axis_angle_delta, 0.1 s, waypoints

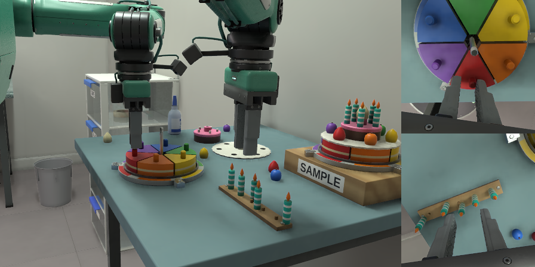R 522 -317 101, 0 0 -100, 9 100 0, 33. L 377 -126 69, 0 0 -100, -8 -100 0, 20. Camera 248 -854 260, 33 91 -23, 94 -34 3

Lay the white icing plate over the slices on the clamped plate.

right position: 3.3 7.2 -0.9; rotation: -0.91 -0.30 0.27 0.1
left position: 3.7 8.8 3.3; rotation: 0.51 -0.08 0.86 0.5
